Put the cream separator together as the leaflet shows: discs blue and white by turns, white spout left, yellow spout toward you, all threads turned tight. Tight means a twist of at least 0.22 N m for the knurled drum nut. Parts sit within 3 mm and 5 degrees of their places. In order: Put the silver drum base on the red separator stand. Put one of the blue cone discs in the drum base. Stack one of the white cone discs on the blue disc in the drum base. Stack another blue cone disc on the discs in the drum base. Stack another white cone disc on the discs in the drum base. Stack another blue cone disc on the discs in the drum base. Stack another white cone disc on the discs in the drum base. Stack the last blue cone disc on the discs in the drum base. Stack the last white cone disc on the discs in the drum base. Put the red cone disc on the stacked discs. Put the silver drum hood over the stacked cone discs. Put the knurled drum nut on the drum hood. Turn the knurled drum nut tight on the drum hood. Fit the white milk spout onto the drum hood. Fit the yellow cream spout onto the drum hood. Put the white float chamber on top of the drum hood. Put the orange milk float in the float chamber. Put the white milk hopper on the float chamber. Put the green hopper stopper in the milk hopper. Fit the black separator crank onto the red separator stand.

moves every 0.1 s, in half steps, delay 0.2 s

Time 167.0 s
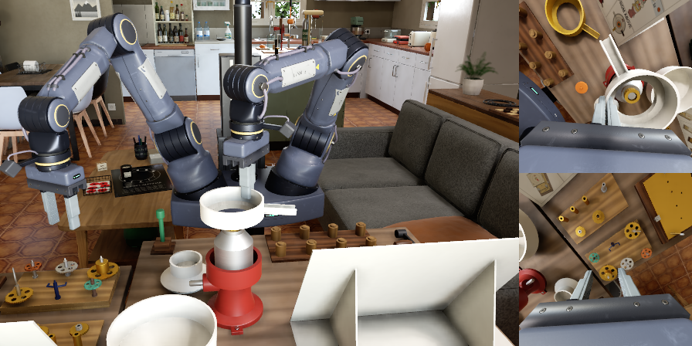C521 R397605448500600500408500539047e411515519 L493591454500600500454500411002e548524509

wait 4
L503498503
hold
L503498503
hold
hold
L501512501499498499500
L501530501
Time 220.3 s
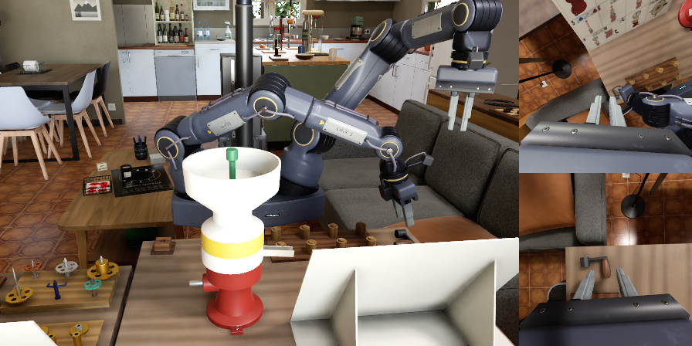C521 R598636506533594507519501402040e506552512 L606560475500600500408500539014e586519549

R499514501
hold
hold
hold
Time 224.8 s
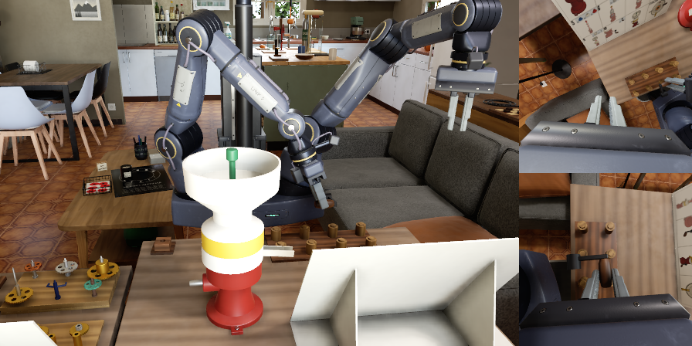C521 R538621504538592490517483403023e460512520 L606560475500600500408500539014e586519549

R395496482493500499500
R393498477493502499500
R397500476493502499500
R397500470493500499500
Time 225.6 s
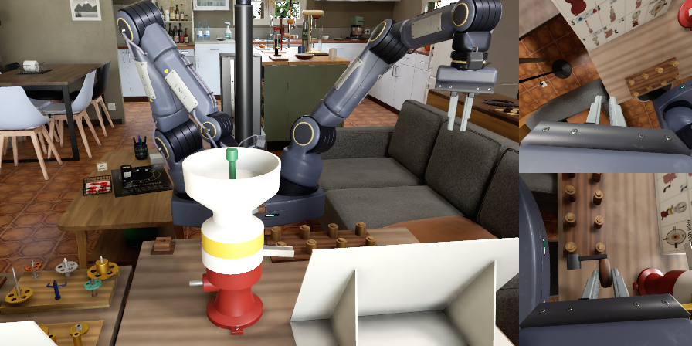C521 R490620492540589480515472405023e419509529 L606560475500600500408500539014e586519549

R409504457493502499500
R412504451493500499500
R411506443492500500500
R415508435492500500500
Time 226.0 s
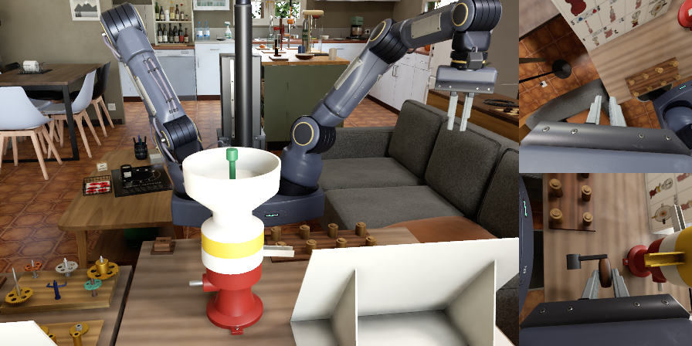C521 R470622483541588475513467407023e410511534 L606560475500600500408500539014e586519549

R422508425490500499500
R434510415491502498500
R448512409491502498500
R466512401490500499500
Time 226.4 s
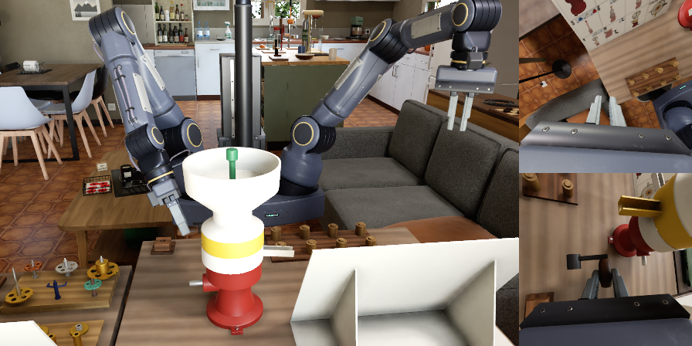C521 R454623469542586470513462409023e405513531 L606560475500600500408500539014e586519549

R483510397490502499500
R499510395490502499500
R512510399492502500500
R518508407493502499500
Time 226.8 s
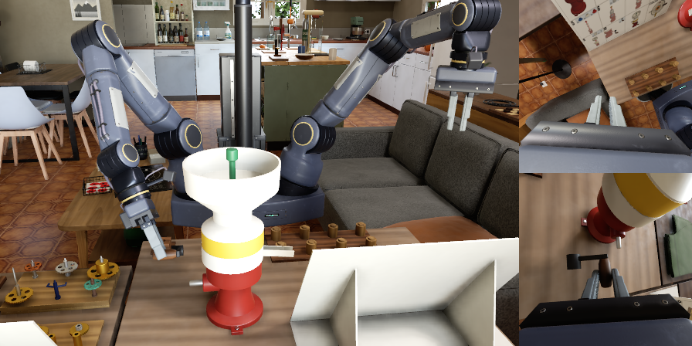C521 R447627444543583464511455411023e399523514 L606560475500600500408500539014e586519549

R518506427493502499500
R514502453
R508500480497500500500
R503498494
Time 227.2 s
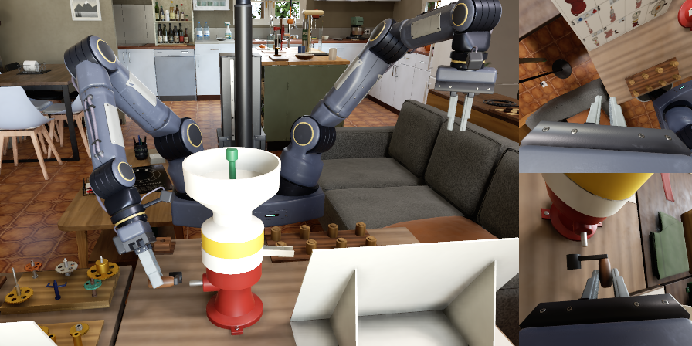C521 R450629426543581459510451413023e402529503 L606560475501600500408500539014e586519549

hold
hold
hold
hold
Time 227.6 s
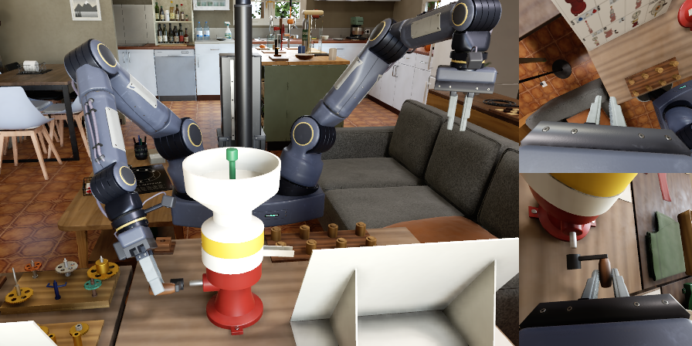C521 R451629424543580459510450414023e402530502 L606560475500600500408500539014e586519549

R500498503
hold
R501498501
hold
R500498503
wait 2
R509498502
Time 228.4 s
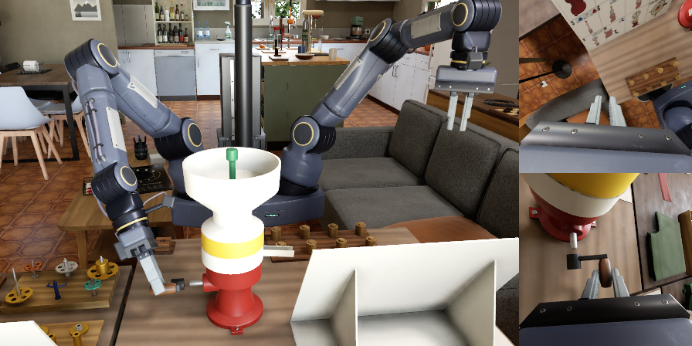C521 R451629424543580459510450414023e402530502 L606560475500600500408500539014e586519549

R520500502500502497500
R521500503
R519498504
R523498505
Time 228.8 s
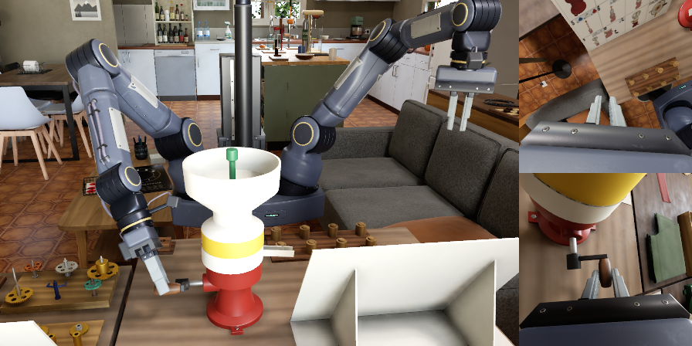C521 R454629424543580458509450414023e403530501 L606560475500600500408500539014e586519549

R526500505
R524500506
R524500506
R517500505
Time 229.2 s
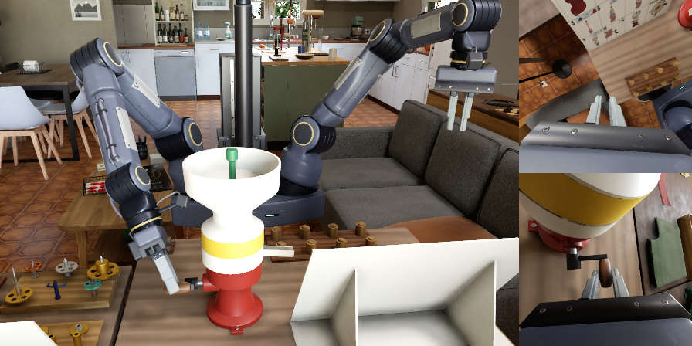C521 R459629425543580458508450414023e407529500 L606560475500600500408500539014e586519549

hold
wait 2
R504500504501500499509
hold
R504502504
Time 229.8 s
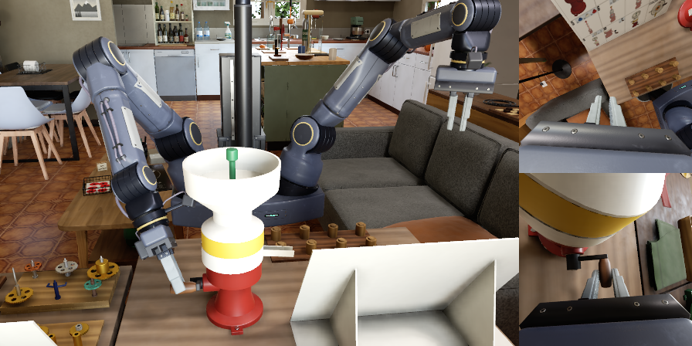C521 R461629425543580458509450414023e408528500 L606560475501600500408500539014e586519549

R501508501504500498500e511504488
R501518499511500500500e519508479
R503528497517498502500
R501534501520498502500
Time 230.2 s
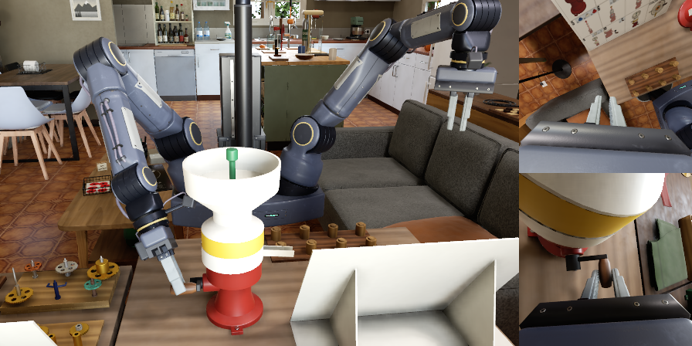C521 R461630424543581460508452413024e410529498 L606560475501600500408500539014e586519549

R500538506520500502500
R500538511520500502500
R499536518520498502500
R498532526520498502500
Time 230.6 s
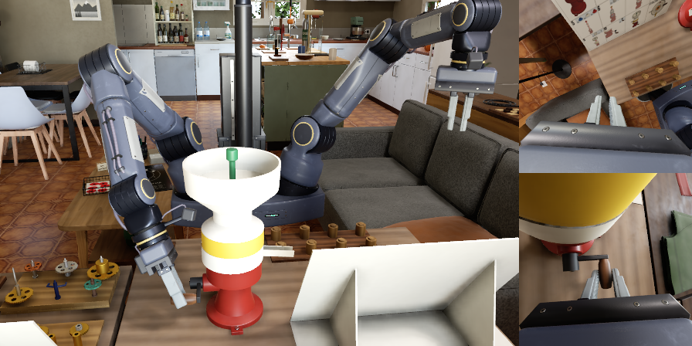C521 R461638423542586472509465407024e414533491 L606560475500600500408500539014e586519549

R498530531520500502500
R500524533520500502500
R499522534520498502500
R497518535520500502500
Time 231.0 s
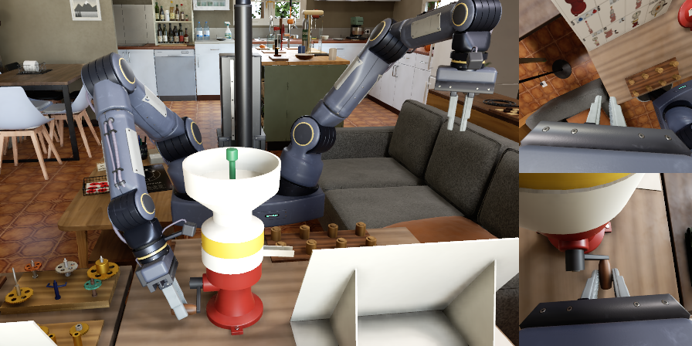C521 R461645427540590484509479403024e417536488 L606560475500600500408500539014e586519549

R494512538520500502500
R494508536518500501500
R497504527514500502500
R496500519510500501500
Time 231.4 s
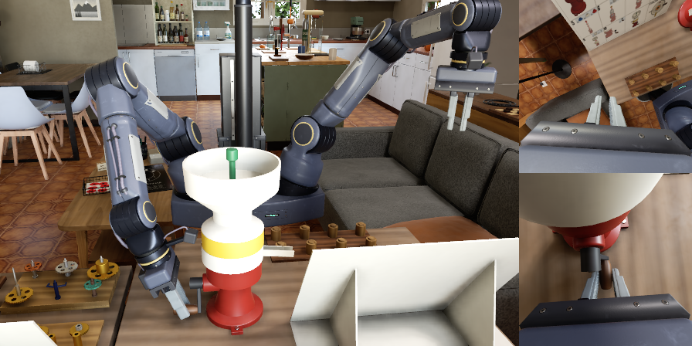C521 R460649435539592498510494401024e418537486 L606560475500600500408500539014e586519549

R499498510
R499498504
hold
hold
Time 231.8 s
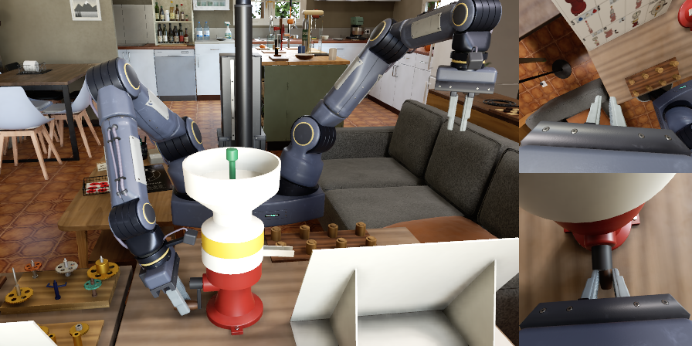C521 R460649438538592504510500400024e419538486 L606560475500600500408500539014e586519549

R499500501500500500512
hold
hold
hold
hold
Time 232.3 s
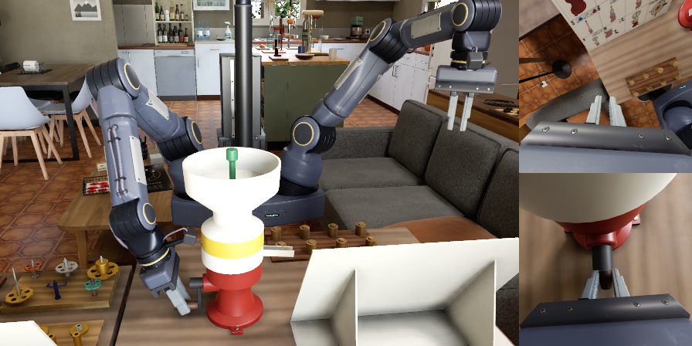C521 R460649438538592504510501400032e419538486 L606560475500600500408500539014e586519549

hold
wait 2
R500480503
R500456503
R500430503
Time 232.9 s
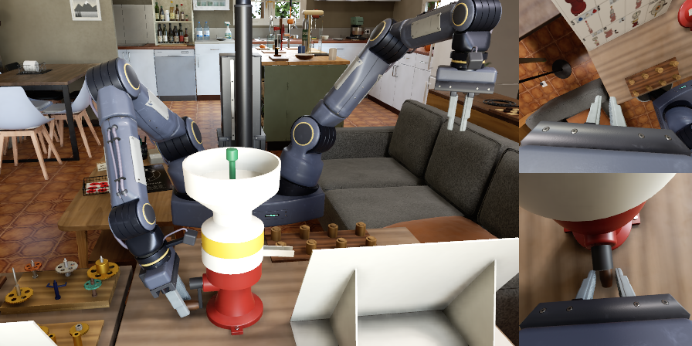C521 R460648438538592504510501400036e419537486 L606560475500600500408500539014e586519549

R496416507
R486418533
R477436563
R471456579
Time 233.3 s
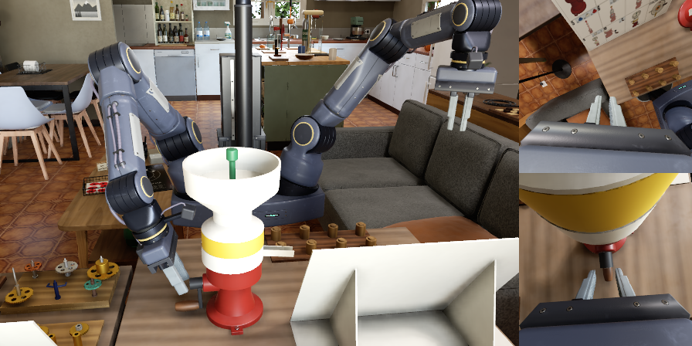C521 R459633439538592504510500400036e418530493 L606560475500600500408500539014e586519549

R471472579500498500500
R480498557
R490520529
R495518512
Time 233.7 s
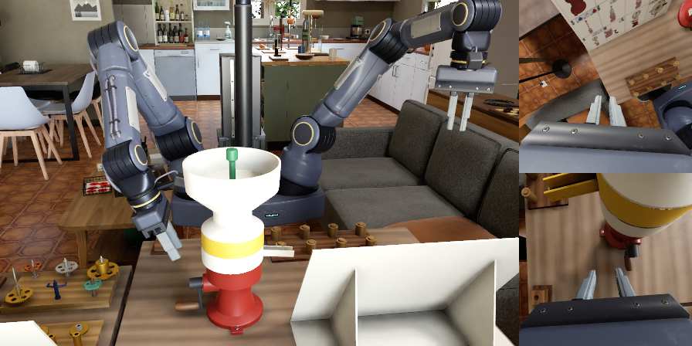C521 R453626456538592504510500401036e413519510 L606560475500600500408500539014e586519549

hold
hold
hold
hold
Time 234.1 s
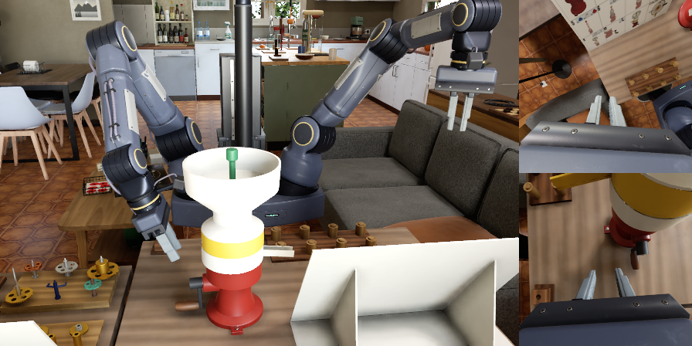C521 R452628457538592504510500401036e413520509 L606560475500600500408500539014e586519549

R499500501
hold
hold
hold
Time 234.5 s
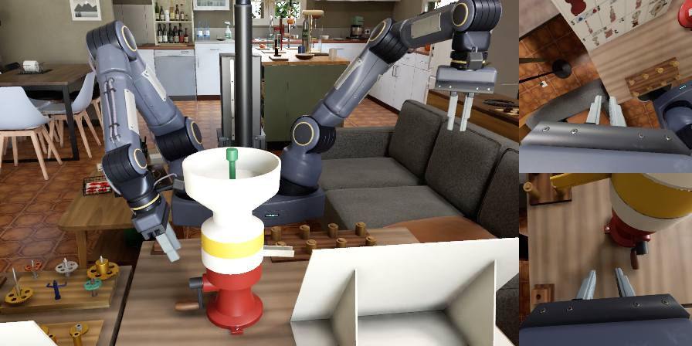C521 R452628457538592504510500401036e413520509 L606560475500600500408500539014e586519549

hold
hold
hold
hold
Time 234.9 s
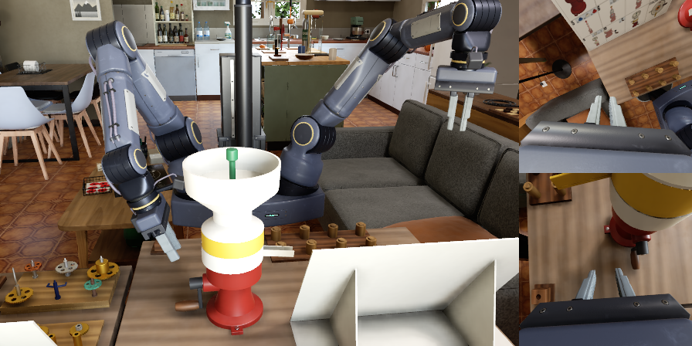C521 R452628457538592504510500401036e413520509 L606560475500600500408500539014e586519549

done
